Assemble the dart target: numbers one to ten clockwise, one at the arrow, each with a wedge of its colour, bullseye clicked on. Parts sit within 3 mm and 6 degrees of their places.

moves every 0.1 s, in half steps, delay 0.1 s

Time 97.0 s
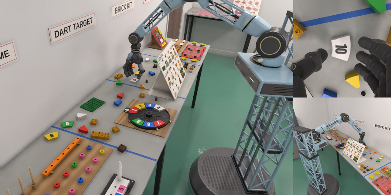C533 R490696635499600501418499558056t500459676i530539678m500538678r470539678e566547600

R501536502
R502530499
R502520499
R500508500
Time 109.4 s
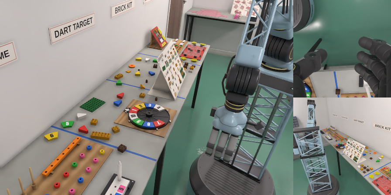C533 R576649400500600501454500411058t500458676i530539678m500540678r470539678e609495473

B500501554
R498500501 B500501547
B500501540
R498500501 B499501532
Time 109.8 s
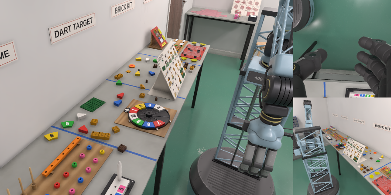C533 R598649387500600500467500406058t500458676i530539678m500540678r470539678e620495463

R497500502 B499501523
B500501515
R497500502500502500500
B504501501
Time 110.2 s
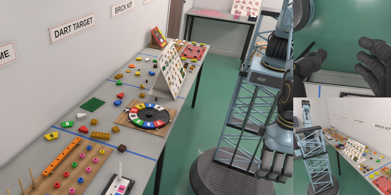C533 R606649382500600500473500404058t500458676i530539678m500540678r470539678e625495459

B512501499
B522501498
B531500494
B540500491
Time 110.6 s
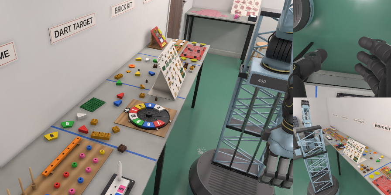C533 R606649376499600500474500403058t500458676i530539678m500540678r470539678e625495454

B548499491
R500500497 B555499492
B561499493
B566499495
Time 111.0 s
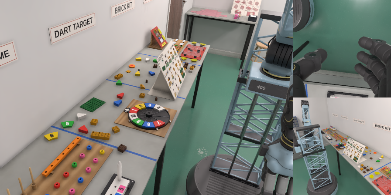C533 R597649358499600500473500404058t500458676i530539678m500540678r470539678e617495438

B570499495
B573498496
B575498497
B576498498
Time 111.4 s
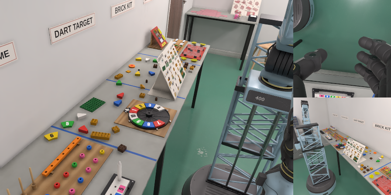C533 R583648333499600500472500404058t500458676i530539678m500540678r470539678e604495413

B575499501
B573499501
B569499501
B565499501
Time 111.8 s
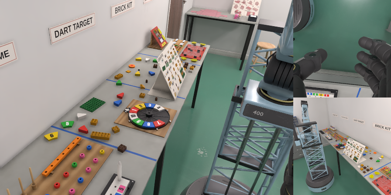C533 R570649306500600500472500404058t500458676i530539678m500540678r470539678e591495386

B560499502
B553499502
B545499502
B537499503
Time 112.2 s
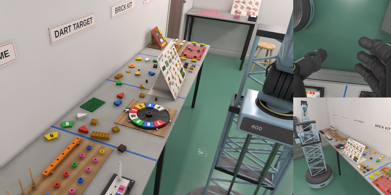C533 R559649285500600501472500404058t500458676i530539678m500540678r470539678e580495363

B529499502
B520499502
B510499502
B502499499
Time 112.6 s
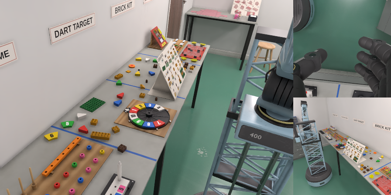C533 R555649275500600501472501404058t500458676i530539678m500540678r470539678e575495352

B499499491
B499499480
B500499471
R496500501 B500499464
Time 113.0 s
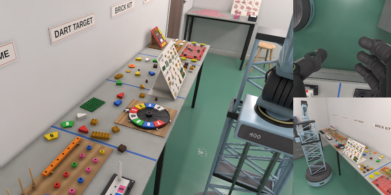C533 R551649277499600501469500405058t500458676i530539678m500540678r470539678e574495352

B500499457
B500499450
R498500501 B500499443
B500499437
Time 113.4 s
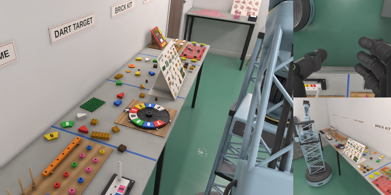C533 R532648288500600501458500409058t500458676i530539678m500540678r470539678e565495359

B500499431
R498500501 B500499427
B499499423
B499499420
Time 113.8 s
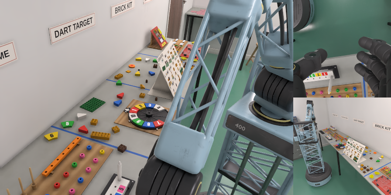C533 R506649310500600501441500419058t500458676i530539678m500540678r470539678e553495372

B499499417
R500500503 B500499415
B499499416
B499499416
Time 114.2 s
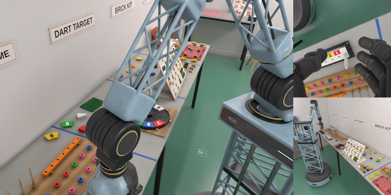C533 R482649342500600501424500435058t500458676i530539678m500540678r470539678e542495391

B499499418
B500499419
B499499424
B499499428
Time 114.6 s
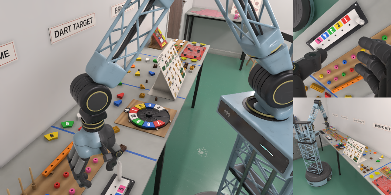C533 R466649377500600501411500455058t500458676i530539678m500540678r470539678e535495412

B499499432
B499499437
R499500498 B499499444
B499499451
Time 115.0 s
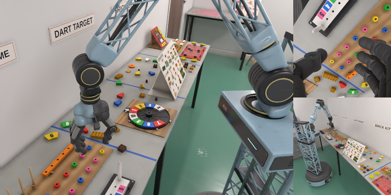C533 R459649408500600500404500472058t500458676i530539678m500540678r470539678e534495431

B499499459
R500500497 B499499467
B499499475
B499499483
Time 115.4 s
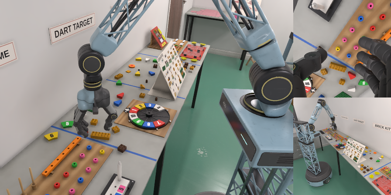C533 R458648427500600500402500483058t500458676i530539678m500540678r470539678e535495442

R500500497 B499499492
hold
hold
hold
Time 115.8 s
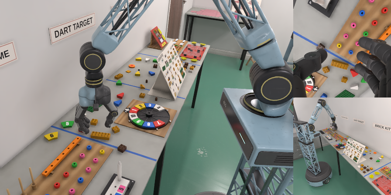C533 R458648430500600500401500485058t500458676i530539678m500540678r470539678e536495445

hold
R493506510500506500500t500501500m500499500 B500500500
R484514522500514500500
R470524540500524500500
R458532551500532500500
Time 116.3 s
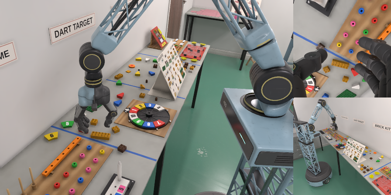C533 R457650432500600501401500489057t500459676i530539678m500539678r470539678e534496445

R450540564500538500500
R445546570499544498500
R442546577499546498500
R441546575500546500500
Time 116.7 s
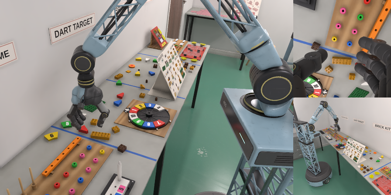C533 R447657444501600500401501515057t500459676i530539678m500539678r470539678e526504448

R441546575501546502500
R443546574501546502500
R443546574500546500500
R443546574500546500500
